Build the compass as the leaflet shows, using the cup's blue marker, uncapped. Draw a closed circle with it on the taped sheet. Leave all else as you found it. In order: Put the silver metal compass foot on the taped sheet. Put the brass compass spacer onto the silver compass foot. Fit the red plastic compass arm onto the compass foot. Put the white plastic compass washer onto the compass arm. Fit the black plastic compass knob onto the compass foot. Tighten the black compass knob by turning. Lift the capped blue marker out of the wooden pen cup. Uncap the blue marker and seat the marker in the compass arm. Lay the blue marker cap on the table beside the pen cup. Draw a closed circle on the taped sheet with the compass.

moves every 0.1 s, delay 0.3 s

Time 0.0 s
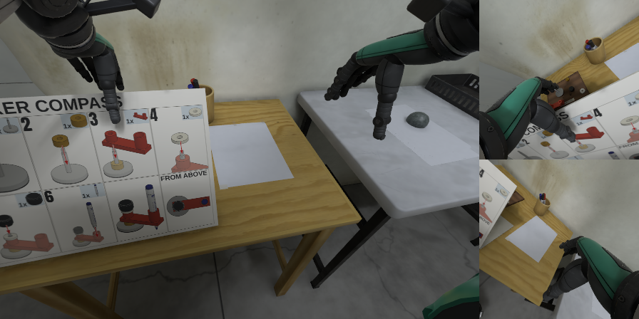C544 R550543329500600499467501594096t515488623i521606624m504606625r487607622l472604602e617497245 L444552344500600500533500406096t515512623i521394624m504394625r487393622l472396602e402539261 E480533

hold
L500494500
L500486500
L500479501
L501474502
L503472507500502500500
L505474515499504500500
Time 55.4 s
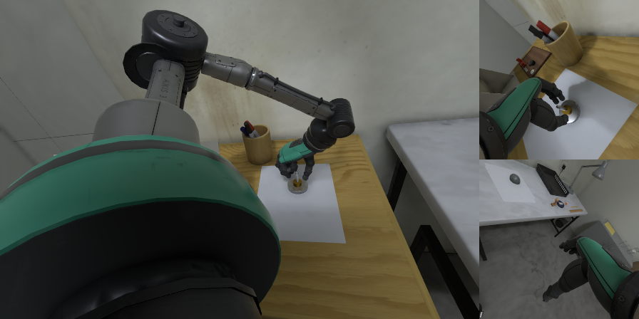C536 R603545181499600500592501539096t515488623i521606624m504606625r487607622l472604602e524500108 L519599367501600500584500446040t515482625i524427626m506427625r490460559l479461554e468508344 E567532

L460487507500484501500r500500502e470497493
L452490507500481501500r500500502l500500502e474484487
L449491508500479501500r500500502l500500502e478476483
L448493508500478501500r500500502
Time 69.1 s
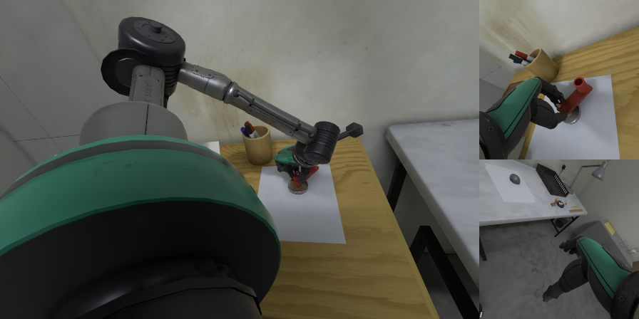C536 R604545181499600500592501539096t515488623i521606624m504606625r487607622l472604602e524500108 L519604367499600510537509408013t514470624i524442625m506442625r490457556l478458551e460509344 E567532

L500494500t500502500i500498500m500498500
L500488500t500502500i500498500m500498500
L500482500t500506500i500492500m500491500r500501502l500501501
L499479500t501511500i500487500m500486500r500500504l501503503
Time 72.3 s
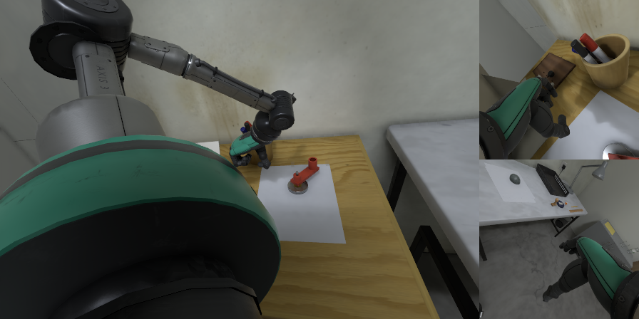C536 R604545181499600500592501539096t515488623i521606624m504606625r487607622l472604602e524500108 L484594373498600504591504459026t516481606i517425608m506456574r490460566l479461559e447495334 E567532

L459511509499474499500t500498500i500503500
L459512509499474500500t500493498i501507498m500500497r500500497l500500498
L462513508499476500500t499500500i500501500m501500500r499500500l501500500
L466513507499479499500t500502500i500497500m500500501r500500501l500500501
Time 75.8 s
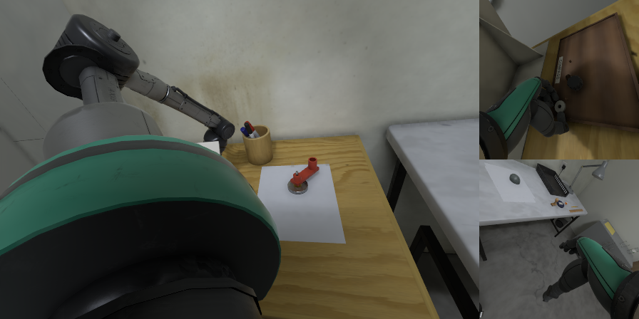C536 R604545181499600500592501539096t515488623i521606624m504606625r487607622l472604602e524500108 L449614380505600502594495534015t517476606i517435608m506456574r490460566l478461560e442505337 E567532

Lt501495500i500505500
Lt500498499i500502498m500500499r500500499l501500499
Lt500496498i500504497m500500497r500500497l501500497
L500500500t500497498
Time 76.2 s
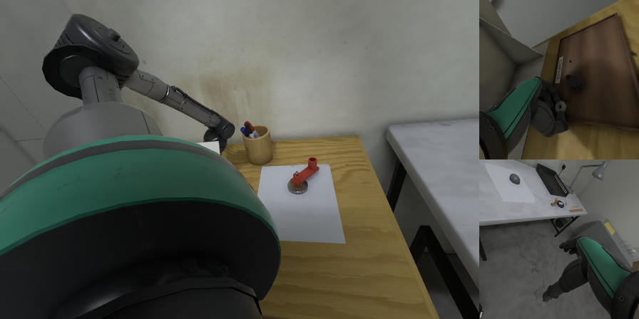C536 R604545181499600500592501539096t515488623i521606624m504606625r487607622l472604602e524500108 L449614380504600502594495534012t517474607i518438609m506456574r490460566l478461560e442505337 E567532

L500496500i501505498m500500497r500500497
L500494500m500500497r500500497l500500497
L501492500
L501491500m500500497r500500497
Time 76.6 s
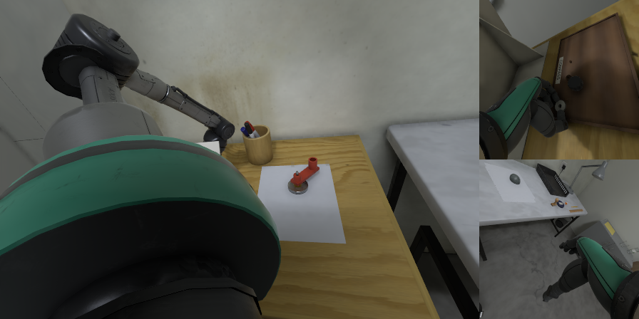C536 R604545181499600500592501539096t515488623i521606624m504606625r487607622l472604602e524500108 L449614380504600501594496534011t517472607i518437608m506456571r490460563l479461557e442504336 E567532

L500490500m500500497r500500497l500499498
L499489499
L500489500m500500497r499499498l500499498
L500493500
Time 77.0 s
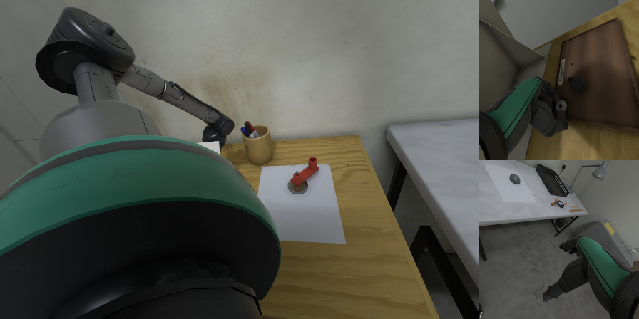C536 R604545181499600500592501539096t515488623i521606624m504606625r487607622l472604602e524500108 L449610380504600502594496534011t517472607i518437608m506456568r491460560l479460554e442502335 E567532

hold
Lm500499499r500498499l500499499
hold
hold
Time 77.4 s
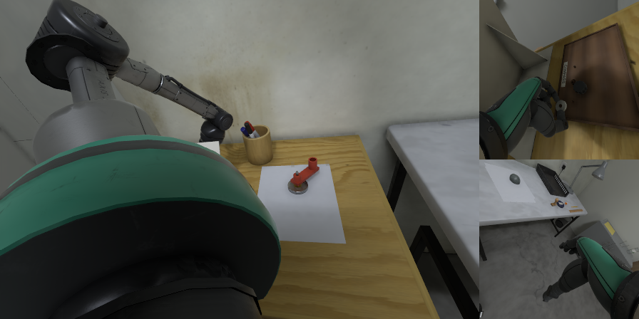C536 R604545181499600500592501539096t515488623i521606624m504606625r487607622l472604602e524500108 L449607380504600501594496534011t517472607i518437608m506456565r490459558l478459552e442500334 E567532

L501491500
L503482500
L512480499500504500500
L524483498500509500500
L535486497500513501500
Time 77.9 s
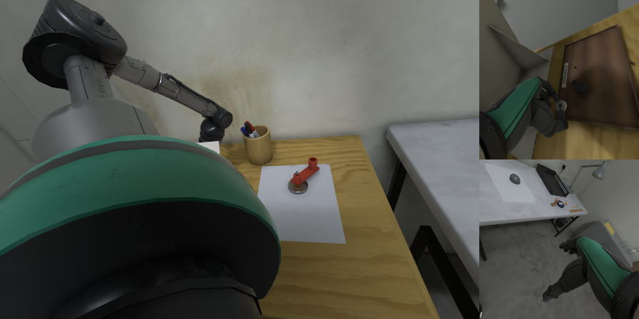C536 R604545181499600500592501539096t515488623i521606624m504606625r487607622l472604602e524500108 L450604380504600502594496534011t517472607i518437608m506455564r490458557l478459552e442498333 E567532

L544489496500515501500
L548491494500517501500
L549492493500518501500
L550493492500518501500
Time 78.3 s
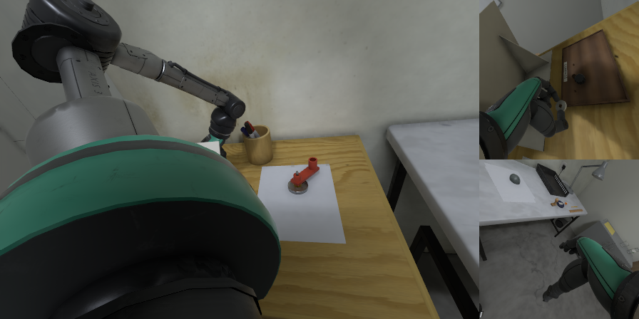C536 R604545181499600500592501539096t515488623i521606624m504606625r487607622l472604602e524500108 L464597379503600501598496517011t517472607i518437608m506455564r490458557l478459552e443496333 E567532

L550496491500518501500
L550499490500518500500
L550500490500518500500t499498499e515522515
L549502488500518501500e517527516
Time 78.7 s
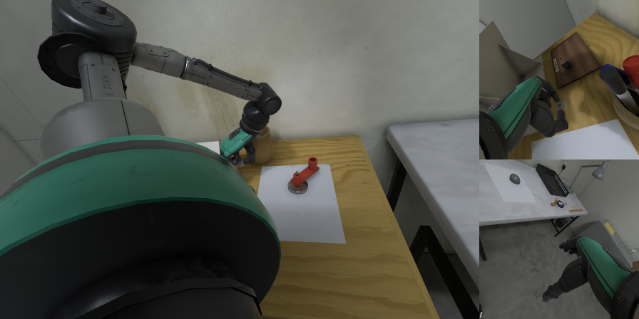C536 R604545181499600500592501539096t515488623i521606624m504606625r487607622l472604602e524500108 L485594375501600500599499490011t517472607i518437608m506455564r490458557l478459552e448501337 E567532

L547504487500517501500e518529515
L540505489500515500500e519518510
L533505491500512499500e524502505
L525504493500509499500
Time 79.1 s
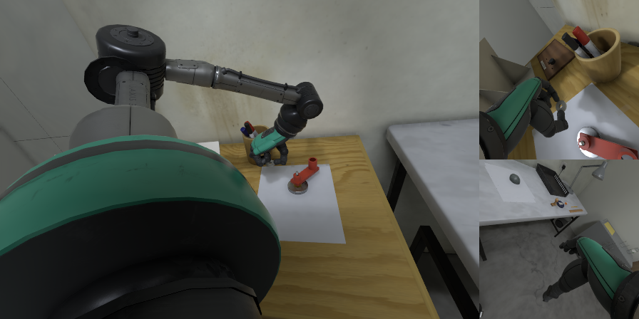C536 R604545181499600500592501539096t515488623i521606624m504606625r487607622l472604602e524500108 L506595370500600500593500464011t517472607i518437608m506455564r490458557l478459552e455513344 E567532

L518503494500507499500
L509501497
L503500499
L500500500
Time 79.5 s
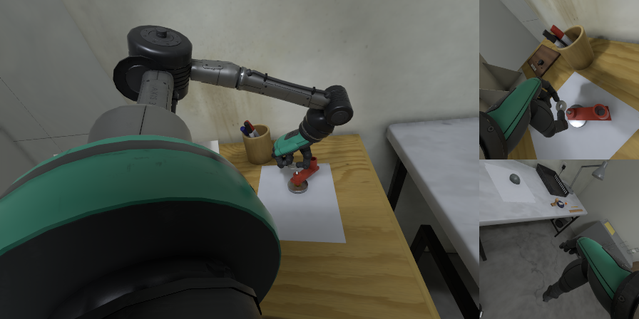C536 R603545181499600500592501539096t515488623i521606624m504606625r487607622l472604602e524500108 L517596367500600500587500451011t517472607i518437608m506455564r490458557l478459552e464511345 E567532

hold
hold
hold
hold
L499503500
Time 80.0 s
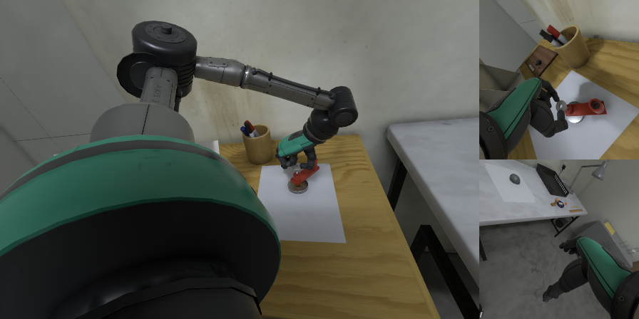C536 R603545181499600500592501539096t515488623i521606624m504606625r487607622l472604602e524500108 L518596366500600500587500450011t517472607i518437608m506455564r490458557l478459552e465511345 E567532

L499506500
L499507500
L499507500
L499507500
L500507500
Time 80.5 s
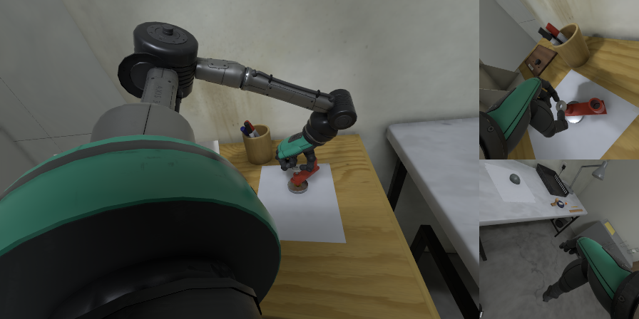C536 R603545181499600500592501539096t515488623i521606624m504606625r487607622l472604602e524500108 L518599366500600500587500450011t517472607i518437608m506455564r490458557l478459552e466512345 E567532

L500507500t499499498
L500507500t499500498i500503499m500500501r500500501l501501501
L500507500m500501502r500501502l501501502
L499507500m500501503
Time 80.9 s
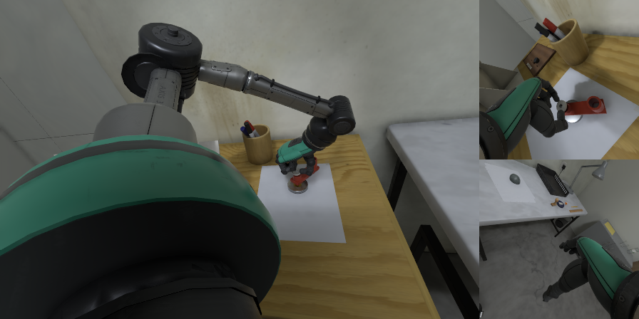C536 R603545181499600500592501539096t515488623i521606624m504606625r487607622l472604602e524500108 L518602366500600500587500450011t517472607i518437608m506455564r490458557l478459552e467512346 E567532

L500504500r500501502l500500502
hold
hold
hold
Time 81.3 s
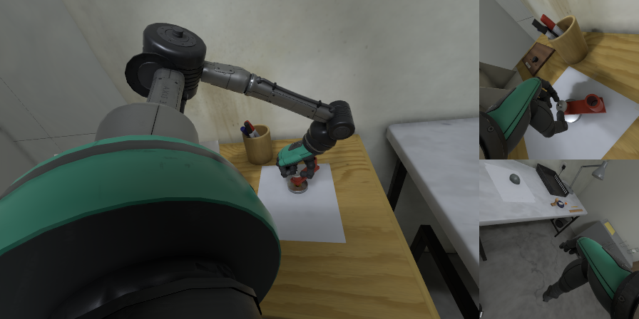C536 R603545181499600500592501539096t515488623i521606624m504606625r487607622l472604602e524500108 L518604366500600500587500450011t516473606i518438607m506456567r490459559l479460554e468513346 E567532

Li500501500
Lt500501500i500499500
L500501501t500502500
L499495501t500503500i500498500
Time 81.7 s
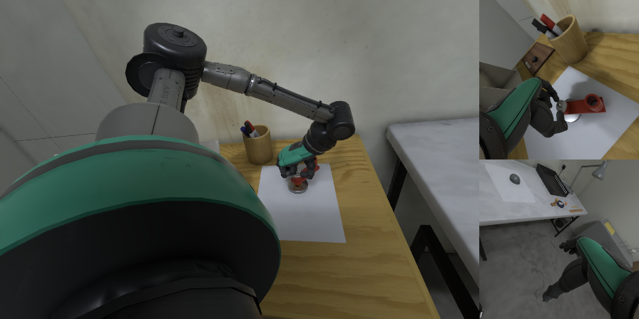C536 R603545181499600500592501539096t515488623i521606624m504606625r487607622l472604602e524500108 L518604366500600501587500450011t516473606i518438607m506456567r490459560l478459555e468513346 E567532

L499488500t500503500i500497500
L500480500t500506500i499491500m500500502r500500501l500501501
L500477500t499510503i498487500m500500504r500501503l500501503
L500479499t500507501m500500505r500501504l501502503
L500484499t500503500m500500504r500501504l501501503
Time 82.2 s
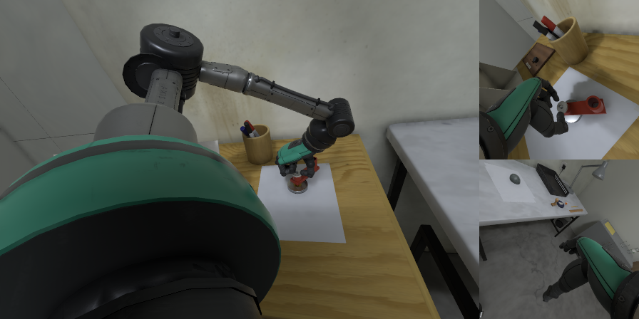C536 R603545181499600500592501539096t515488623i521606624m504606625r487607622l472604602e524500108 L517601366500600500587500450016t516476606i518435607m506456567r490459560l478459555e465512345 E567532

L500491500m500500503r500500502
Lr500500502l500500501
L500499500l500500501
hold
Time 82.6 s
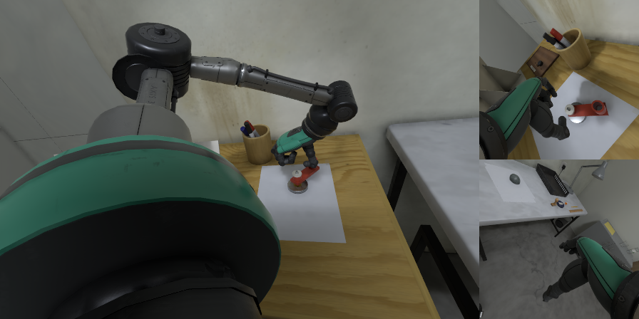C536 R603545181499600500592501539096t515488623i521606624m504606625r487607622l472604602e524500108 L518592366501600500587500450029t516484607i516423607m506456573r490460565l479461558e463511345 E567532

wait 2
Lt500501501i500499502m500500501
Lt502505508i500493510m499499512
Lt503513515i502482516m499486535
Lt499522515i505476514m499463547
Lt499523509i507481507m501442538
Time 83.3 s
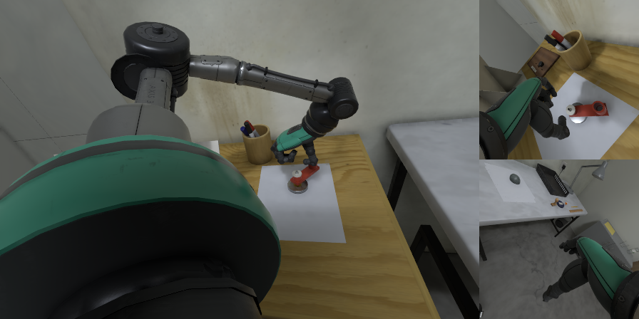C536 R603545181499600500592501539096t515488623i521606624m504606625r487607622l472604602e524500108 L518592366500600500587500450031t516485609i516421611m506457577r490460566l479461559e463511345 E567532

Lt498515502i503494502m501450517
Lt499506500i503497500
Lt499503499m501489499
hold
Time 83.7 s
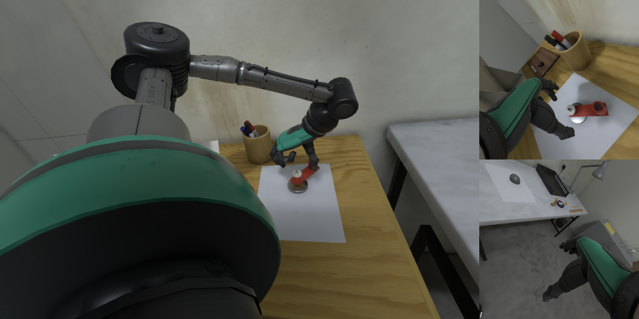C536 R603545181499600500592501539096t515488623i521606624m504606625r487607622l472604602e524500108 L518592366500600500587500450095t516509624i522396625m506404626r490460566l479461559e463511345 E567532

hold
L488498504500499500500t500493502i501506501m500507500e488503499
L475496508t500487502i501511501m500512500e479495495
L465494511500498500500t500485501i501510500m500512500e476483489
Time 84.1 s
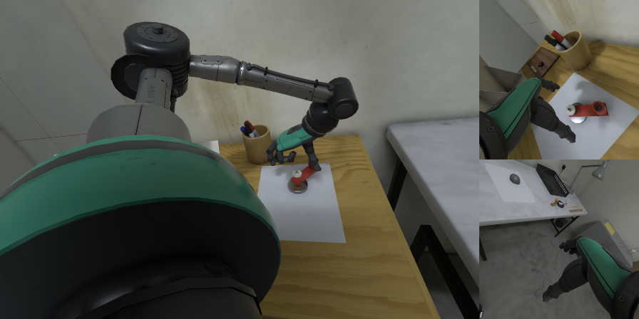C536 R603545181499600500592501539096t515488623i521606624m504606625r487607622l472604602e524500108 L518592366500600500587500450096t515513623i523396625m507394625r490460566l479461559e463511345 E567532

L458493513500497501500m500512500e476474484
L454494514500496501500i500506499m500512500e478472481
L452495516500496500500i500509500m500506500e480471479
L451497516500496501500t500499498i500504500m500505500
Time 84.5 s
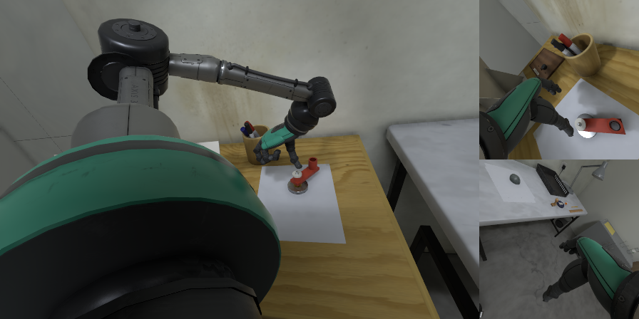C536 R604545181499600500592501539096t515488623i521606624m504606625r487607622l472604602e524500108 L504590371500600500588500453076t515498626i524408626m507407625r490460566l479461559e453505341 E567532

L451499515500496501500t500498500i500504500m500503500
L451501515500496501500t500495500i500502500
L452503515500496501500t500495500
L452505516500496500500
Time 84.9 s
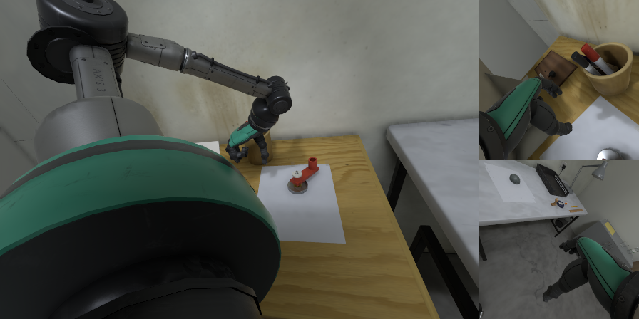C536 R604545181499600500592501539096t515488623i521606624m504606625r487607622l472604602e524500108 L483589378500600500591500458065t515495624i524414626m506416625r490460566l479461559e445494332 E567532

L452506515500497500500i500502500m500502500
L453507515500497501500t500494500i500504500m500504500r500500497l500499498
L455509515501496501500t500499500i500501500m500499500r499500500l500499500
L459510513i500499500m500498500r500500501l500500501
